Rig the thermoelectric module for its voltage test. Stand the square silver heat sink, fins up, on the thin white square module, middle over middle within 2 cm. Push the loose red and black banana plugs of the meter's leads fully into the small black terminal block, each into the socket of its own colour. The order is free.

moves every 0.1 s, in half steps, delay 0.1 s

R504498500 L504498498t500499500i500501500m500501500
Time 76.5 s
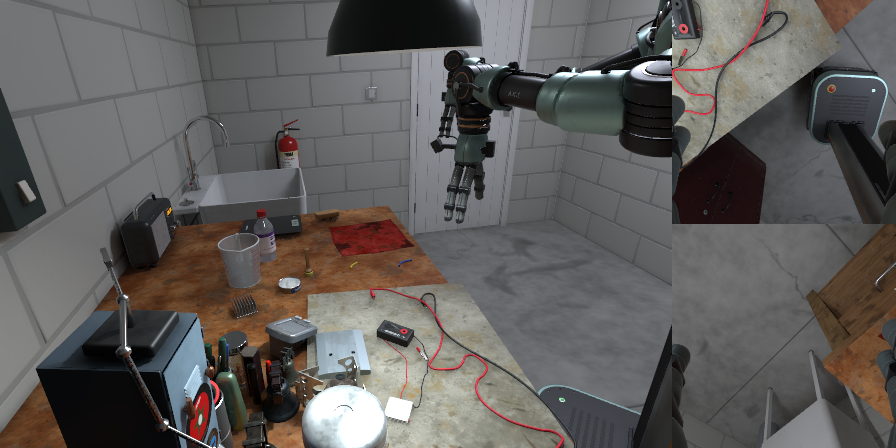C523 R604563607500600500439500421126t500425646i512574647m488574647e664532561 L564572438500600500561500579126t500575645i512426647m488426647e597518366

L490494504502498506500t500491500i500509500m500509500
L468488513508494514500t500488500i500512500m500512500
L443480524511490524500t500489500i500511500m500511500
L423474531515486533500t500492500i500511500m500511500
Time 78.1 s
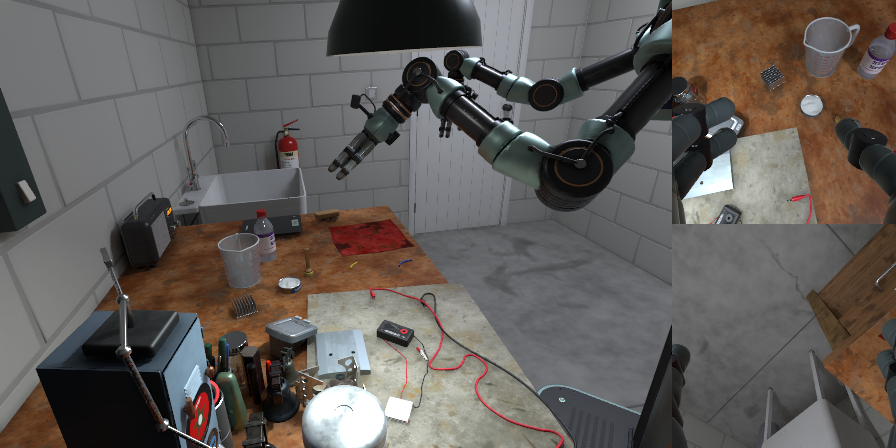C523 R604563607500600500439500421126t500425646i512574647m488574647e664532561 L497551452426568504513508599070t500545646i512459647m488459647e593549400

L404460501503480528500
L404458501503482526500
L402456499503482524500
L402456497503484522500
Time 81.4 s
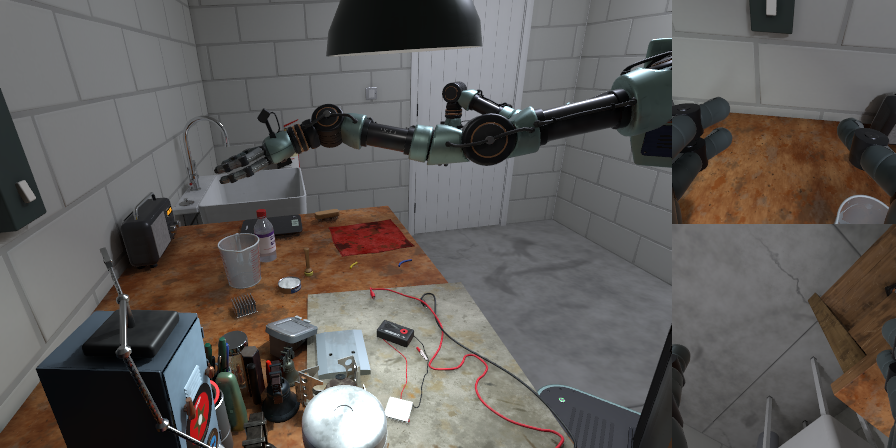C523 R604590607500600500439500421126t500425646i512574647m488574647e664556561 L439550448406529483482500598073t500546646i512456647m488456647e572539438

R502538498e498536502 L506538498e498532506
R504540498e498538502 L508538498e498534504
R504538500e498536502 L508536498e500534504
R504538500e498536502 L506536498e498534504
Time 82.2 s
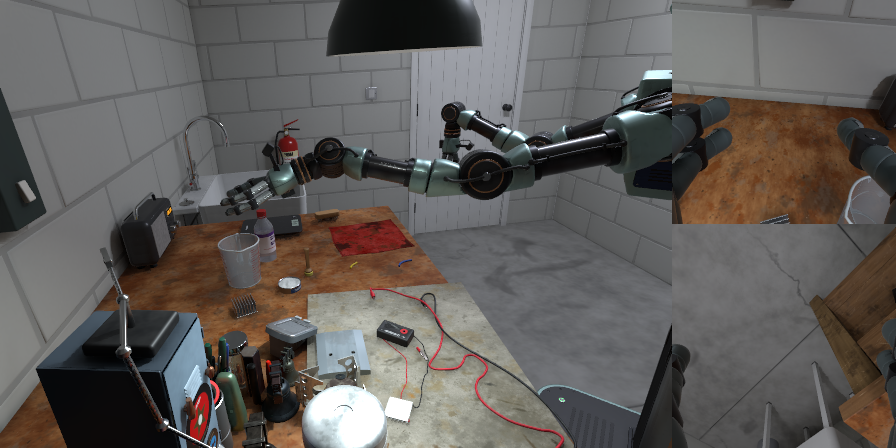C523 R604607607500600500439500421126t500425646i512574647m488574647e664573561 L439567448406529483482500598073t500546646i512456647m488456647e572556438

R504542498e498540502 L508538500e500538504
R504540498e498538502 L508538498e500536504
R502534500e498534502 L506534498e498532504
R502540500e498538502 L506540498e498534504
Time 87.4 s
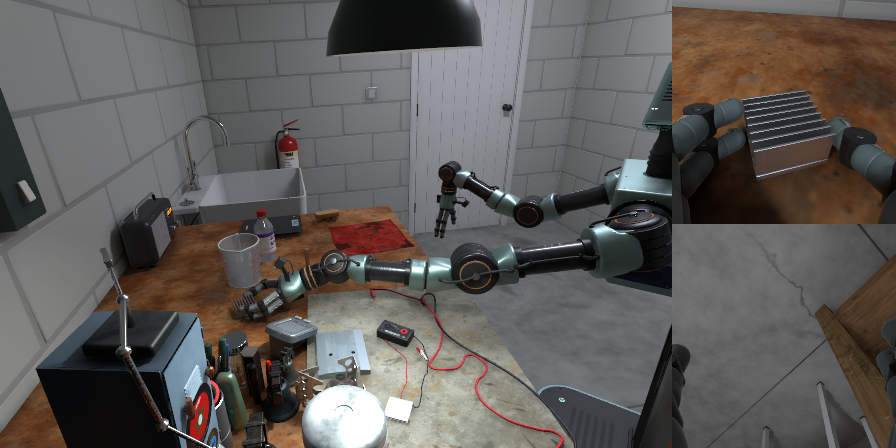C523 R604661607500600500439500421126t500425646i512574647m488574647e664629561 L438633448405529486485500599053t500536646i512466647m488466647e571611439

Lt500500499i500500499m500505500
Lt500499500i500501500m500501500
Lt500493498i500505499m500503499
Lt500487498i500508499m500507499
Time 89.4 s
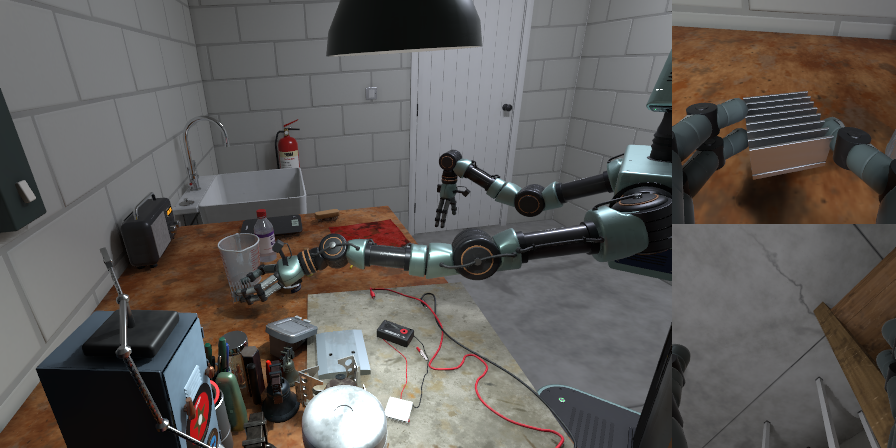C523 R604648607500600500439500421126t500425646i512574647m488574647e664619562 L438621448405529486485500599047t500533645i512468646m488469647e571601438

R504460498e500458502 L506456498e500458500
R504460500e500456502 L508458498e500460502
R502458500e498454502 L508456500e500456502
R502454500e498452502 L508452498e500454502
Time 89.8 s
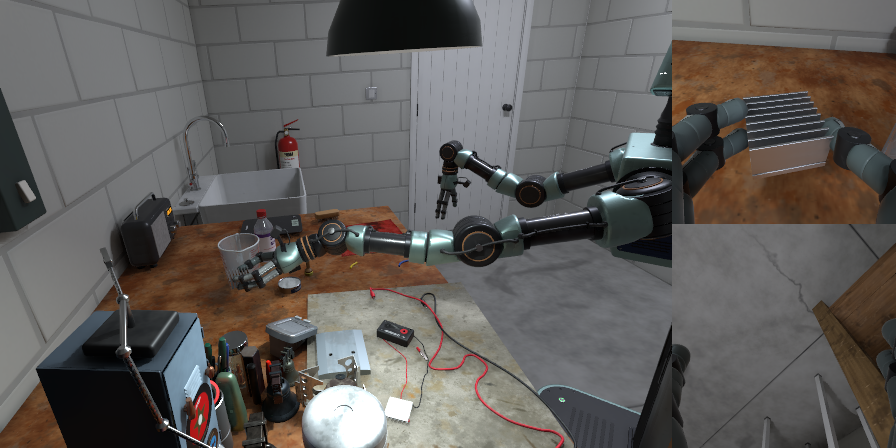C523 R604640607500600500439500421126t500425646i512574647m488574647e663610562 L438612448405529486485500599047t500533645i512468646m488469647e571593438

R504458498e498454500 L506454498e500454502
R504458500e500456502 L506456498e500454502
R504460500e498456502 L506456500e500456502
R502458500e498456502 L508456500e500460502
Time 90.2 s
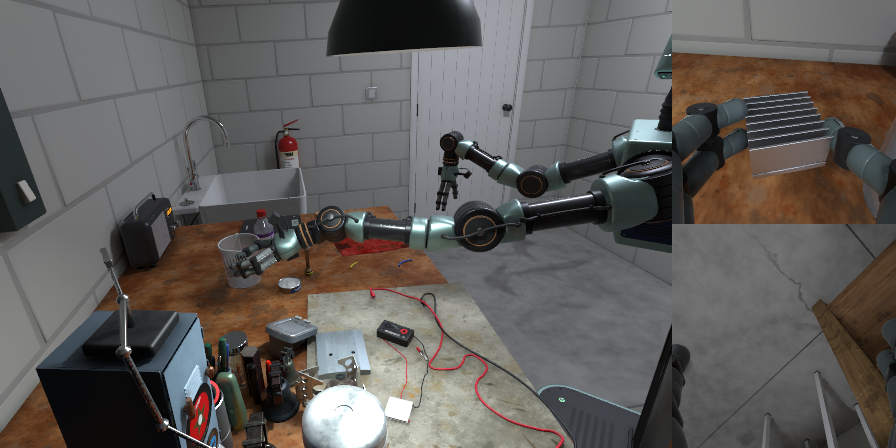C523 R604631607500600500439500421126t500425646i512574647m488574647e663602562 L438604448405529486485500599047t500533645i512468646m488469647e571585438

R502462500e498458500 L508458500e500460502
R502460500e498456500 L508458498e500458502
R504460498e500456500 L508456498e500456502
R504454498e500452502 L508452498e500454500
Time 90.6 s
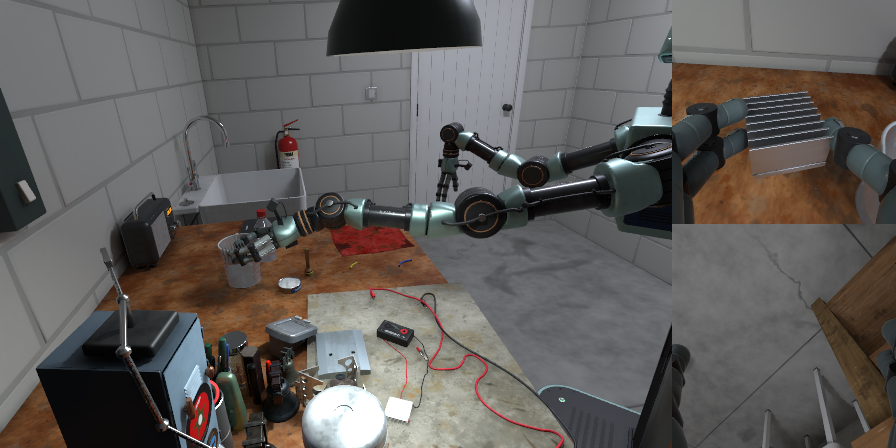C523 R604623607500600500439500421126t500425646i512574647m488574647e663594562 L438596448405529486485500599047t500533645i512468646m488469647e571577438

R504454500e498452502 L508450498e500452502
R504456500e498452502 L508452498e500452502
R504456500e498454502 L508452498e500452502
R502456500e498452502 L506452500e500452502
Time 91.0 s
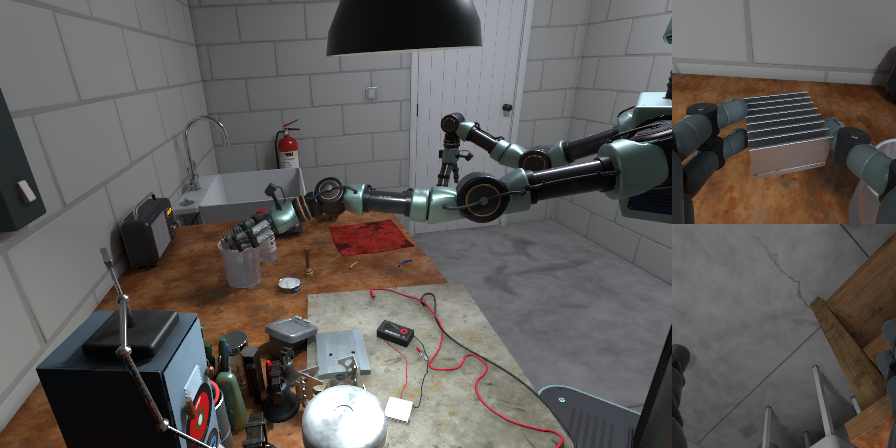C523 R604614607500600500439500421126t500425646i512574647m488574647e663585562 L438587448405529486485500599047t500533645i512468646m488469647e572568438

R504458500e498456502 L508456498e500456502
R504456498e498454502 L508454498e500456502
R504456498e498452502 L508454498e500454502
R502456498e498452502 L508452498e500452502
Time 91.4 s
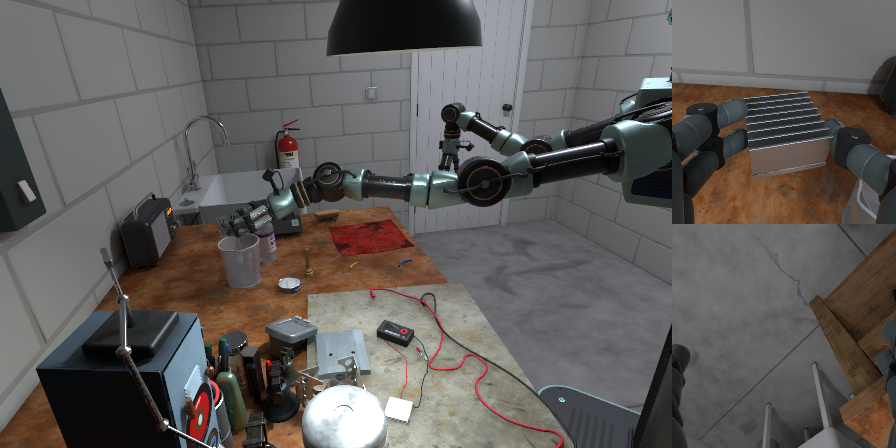C523 R604605607500600500439500421126t500425646i512574647m488574647e663576562 L438578448405529486485500599047t500533645i512468646m488469647e572560438

R504458500e498452502 L508454500e500452502
R504458500e498452502 L508454500e500452502
R504456500e498452502 L508452500e500452502
R504454500e498452502 L508452498e500454502
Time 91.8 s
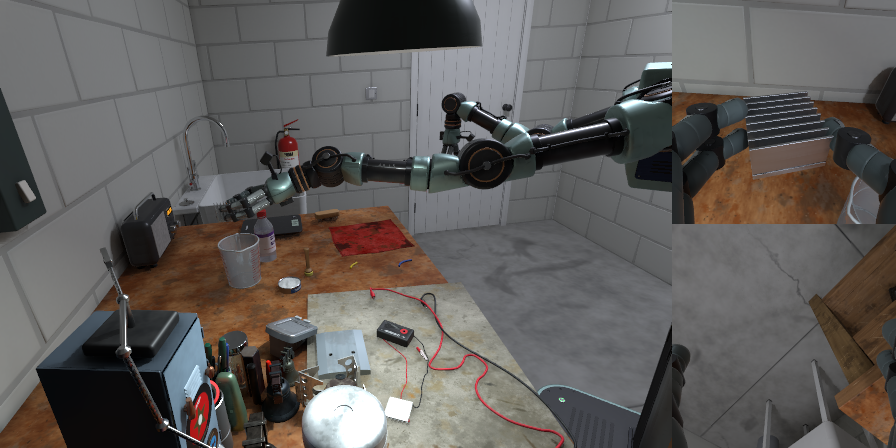C523 R604597607500600500439500421126t500425646i512574647m488574647e663568562 L438569448405529486485500599047t500533645i512468646m488469647e572551438

R504454500e498452502 L508454498e500454502
R504456500e498454502 L508454498e500454502
R504462498e498456502 L508456498e500456502
R504460498e498456502 L508456498e500456502
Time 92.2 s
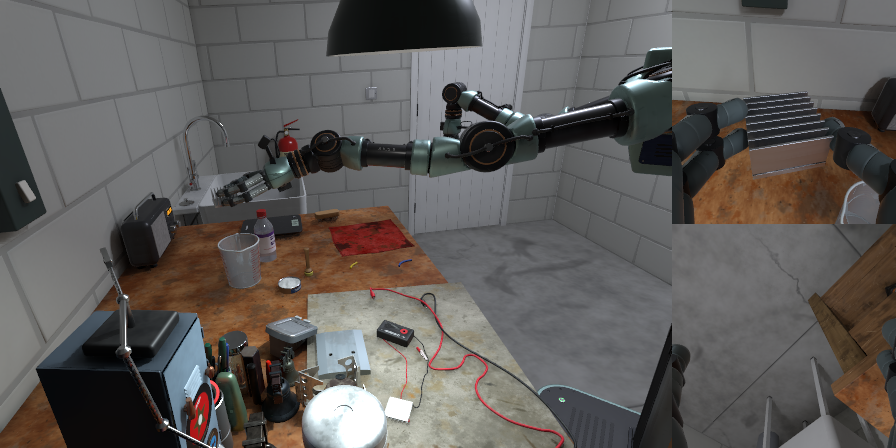C523 R604588607500600500439500421126t500425646i512574647m488574647e663559562 L438561448405529486485500599047t500533645i512468646m488469647e571542438

R502464500e498456500 L508460498e500456502
R504468500e500458500 L510466498e500456504
R504476500e500466500 L510474498e500462504
R504486498 L510484500e500476504
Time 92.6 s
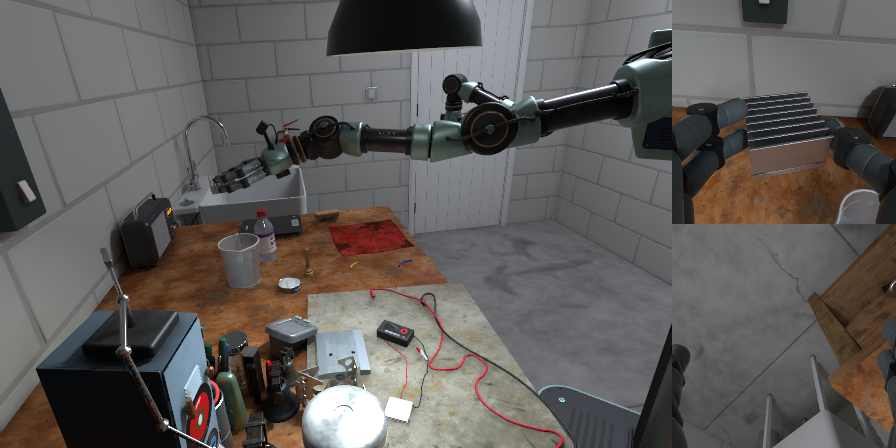C523 R604581607500600500439500421126t500425646i512574647m488574647e664551561 L438554448405529486485500599047t500533645i512468646m488469647e571534438

hold
hold
hold
R504496500 L508494498
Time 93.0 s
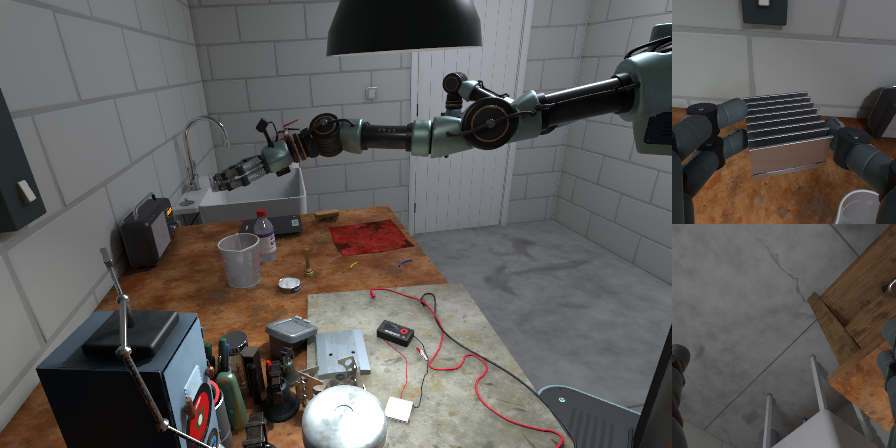C523 R604581607500600500439500421126t500425646i512574647m488574647e664549561 L438553448405529486485500599047t500533645i512468646m488469647e572531438

hold
L508500490500502500500
L509520476502508502500
L514542454506514506500
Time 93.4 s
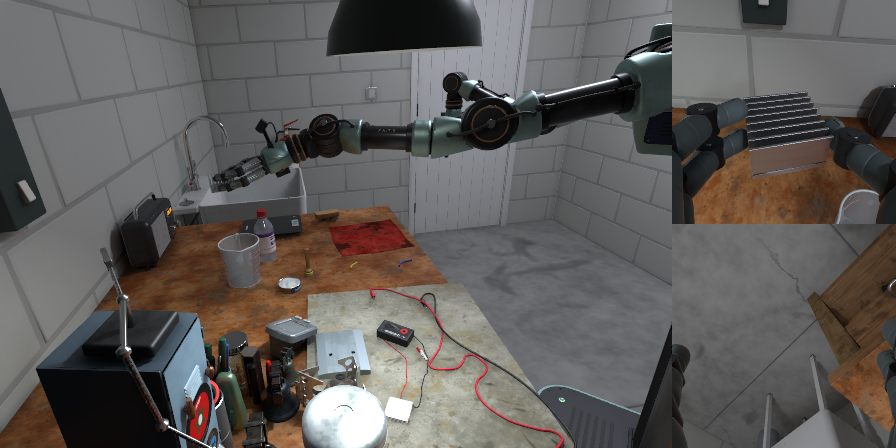C523 R604581607500600500439500421126t500425646i512574647m488574647e664549561 L438554447405529487486500599047t500533645i512468646m488469647e571532438

L520558433506522510500
L529560421506526514500
L539552419505526518500
L546546426503524518500
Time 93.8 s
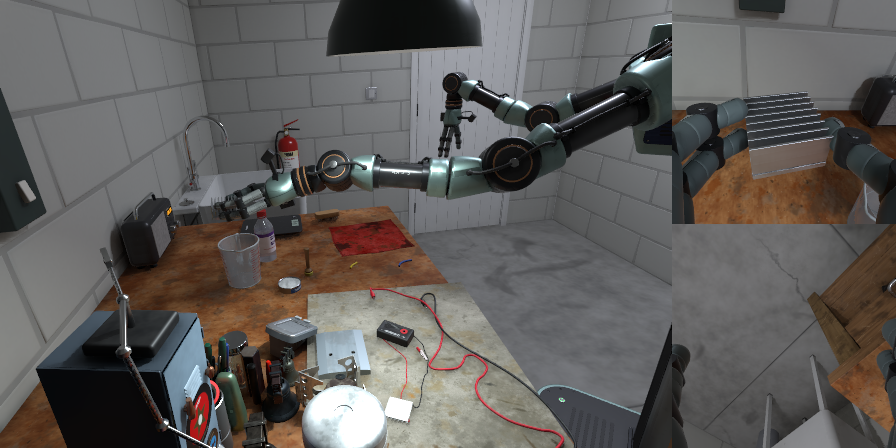C523 R604581607500600500439500421126t500425646i512574647m488574647e664549561 L441566435403523503502496600047t500533645i512468646m488469647e576549422

L544534441501518516500
L537526457502512512500
L533522467502508508500
L535522467504508506500
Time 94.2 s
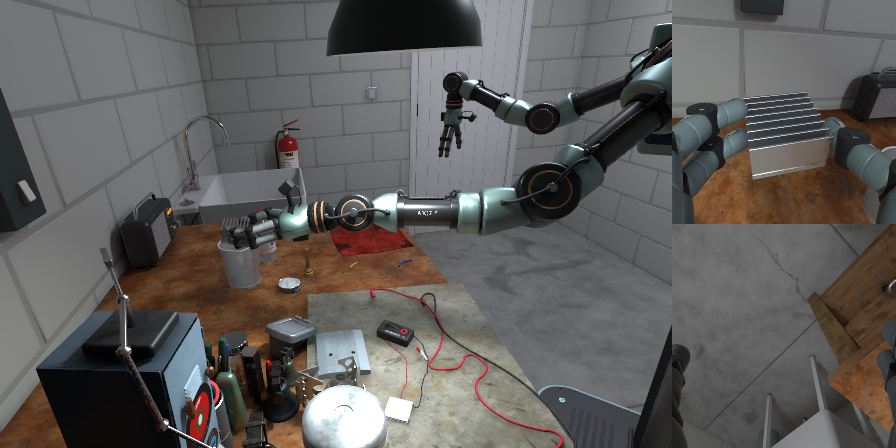C523 R604581607500600500439500421126t500425646i512574647m488574647e664549561 L449574423402513515514495599047t500533645i512468646m488469647e585558405

L547532456504508508500
L562542444506508510500
L568542444506506510500
L564532454504500508500
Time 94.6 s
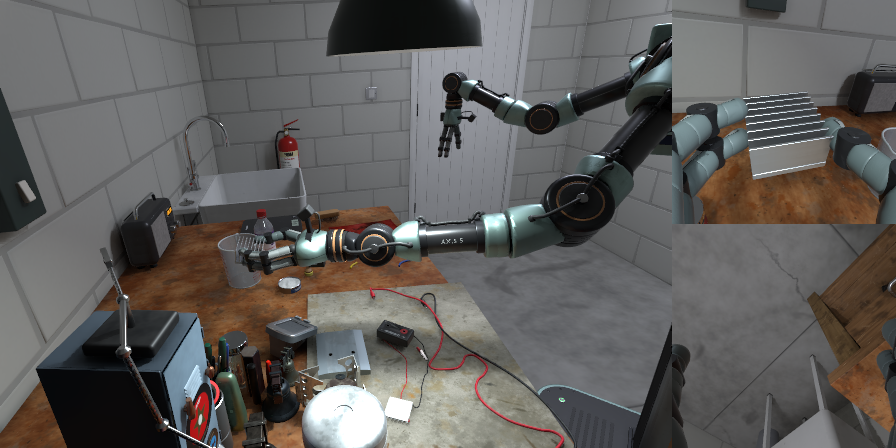C523 R604581607500600500439500421126t500425646i512574647m488574647e664549561 L458582413402506520520493598047t500533645i512468646m488469647e592561393

L555524466504498506500
L561526464504498506500
L571528458504496508500
L584528453502492508500
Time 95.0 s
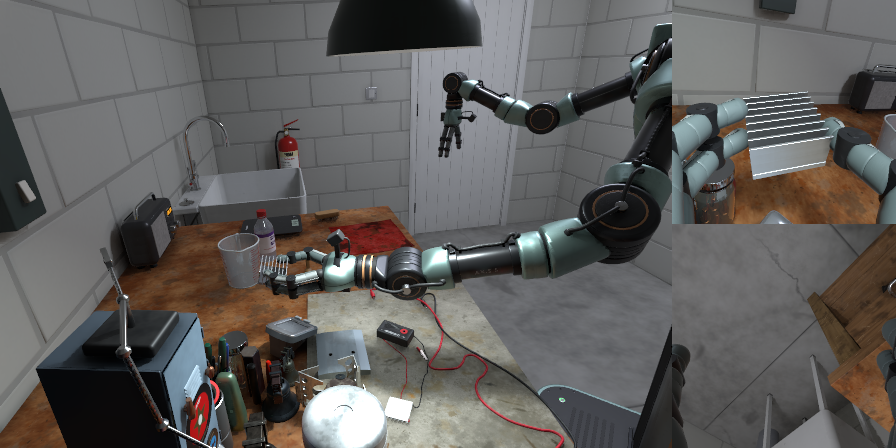C523 R604581607500600500439500421126t500425646i512574647m488574647e664549561 L470588405402501520519491598047t500533645i512468646m488469647e601562382

L592522451502488510500
L598516451500486508500t500488498m500512497
L600516451498482506500
L594518453498480500500
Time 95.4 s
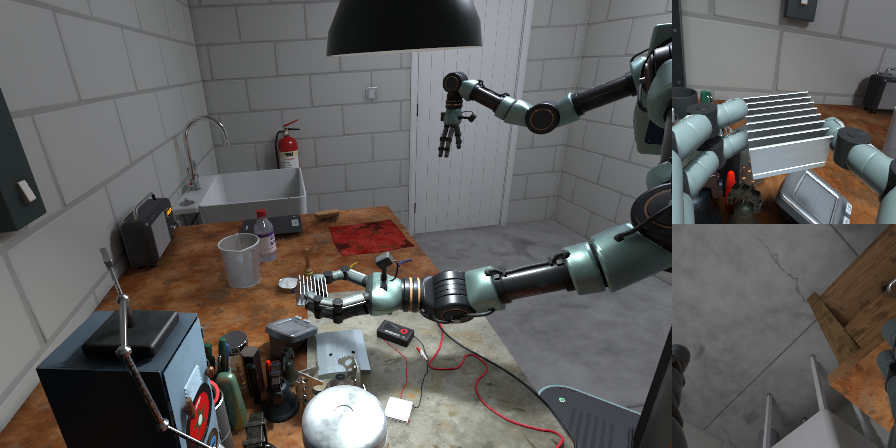C523 R604581607500600500439500421126t500425646i512574647m488574647e664549561 L488593394401496511511492599047t500533645i512468646m488469647e612558368

L590526449498478494500
L584536447498478486500
L578546447499478480500
L572552448499478474500
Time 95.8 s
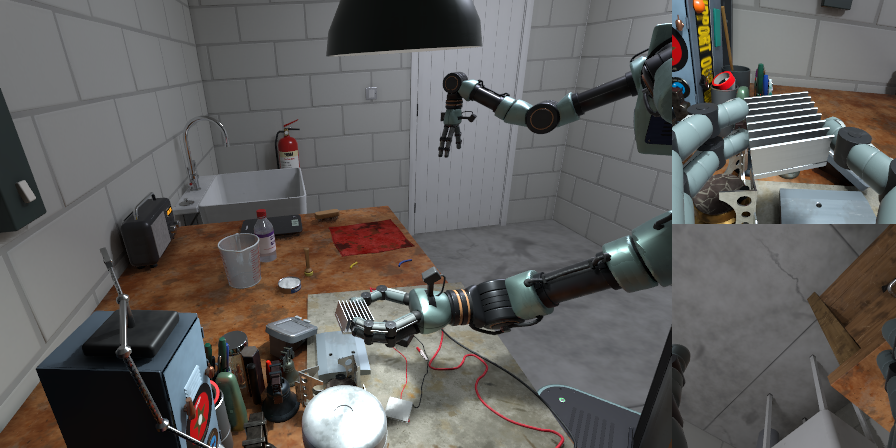C523 R604581607500600500439500421126t500425646i512574647m488574647e664549562 L506601384400503496496494600047t500533646i512468646m488470647e618549358

L572556450499478472500
L564560454497480472500
L553568456497480472500
L529568465499486478500
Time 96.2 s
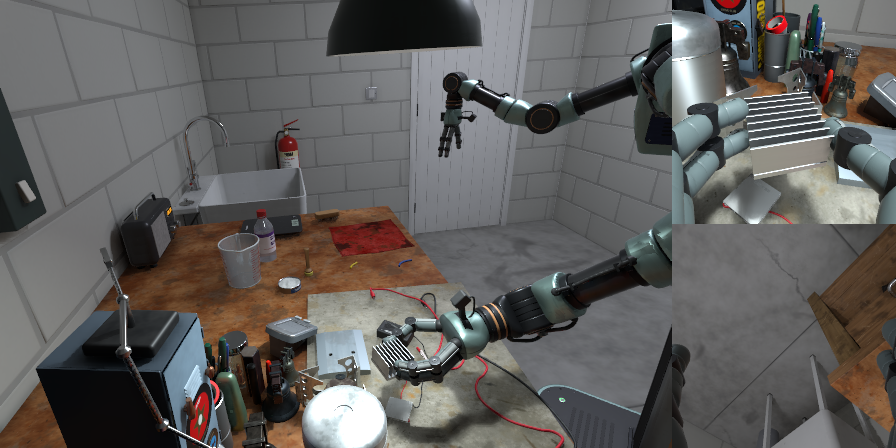C523 R604581607500600500439500421126t500425646i512574647m488574647e664549561 L520614373404522481480498598047t500533646i512468646m488470647e620542354

L505558478
L490544492
L492530500
L500520502
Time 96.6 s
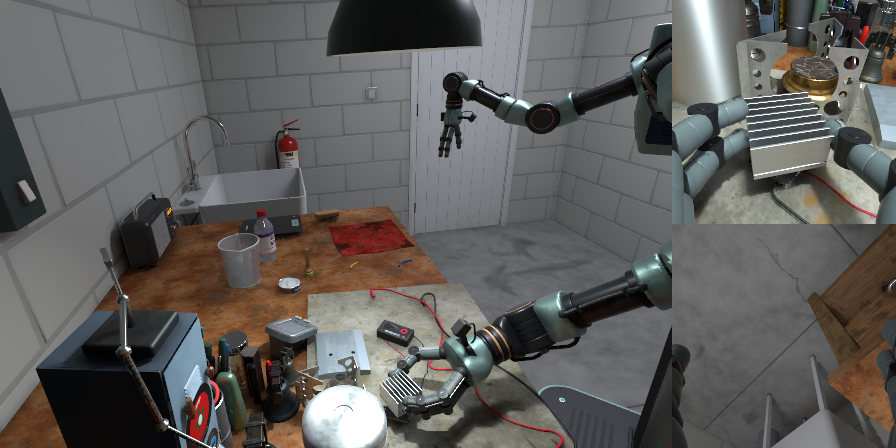C523 R604581607500600500439500421126t500425646i512574647m488574647e664549561 L520626369407529477476500597047t500533646i512468646m488470647e627552357

L504514502
L504508500
L502504500
L502502500
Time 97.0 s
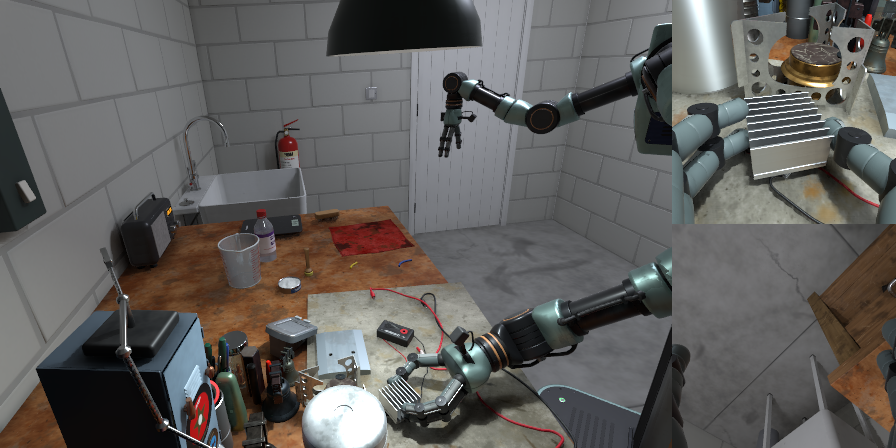C523 R604581607500600500439500421126t500425646i512574647m488574647e664549561 L520629369407529477476500597047t500533646i512468646m488470647e629558360

hold
hold
Lm500511497
Lt500494501i500505500m500505500
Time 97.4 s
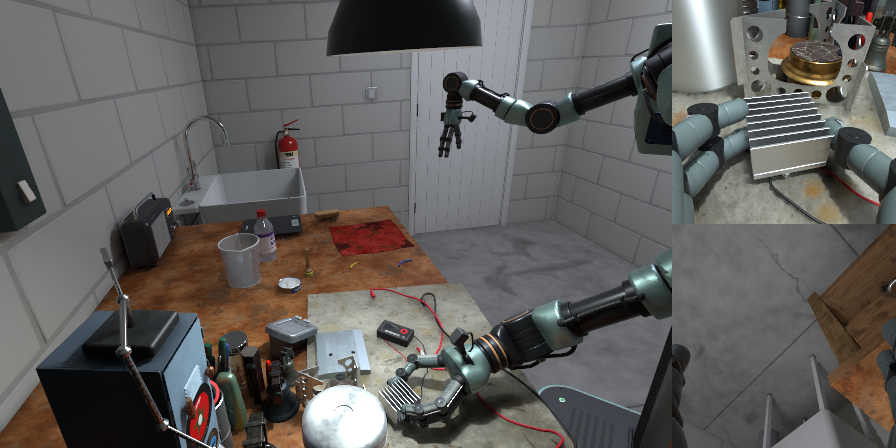C523 R604581607500600500439500421126t500425646i512574647m488574647e664549561 L520630369407529477476500597047t500533646i512468646m488470647e629558360

Lt500510505i500489504m500488504
Lt500526504i500470503m500469503
Lt500539499i500464500m500462500
Lt500529496
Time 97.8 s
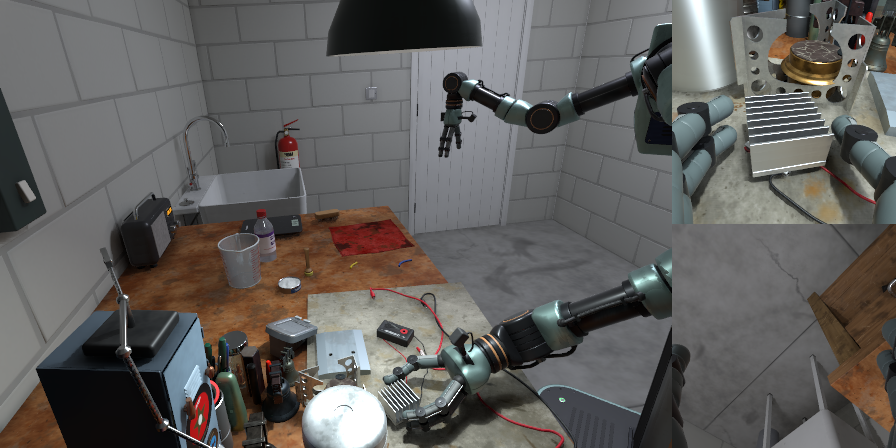C523 R604581607500600500439500421126t500425646i512574647m488574647e664549561 L520630369407529477476500597082t500549651i512450651m488451651e629558360

Lt500516496i500484496m500483496
Lt500508497i500491497m500492497
hold
Lt500504499
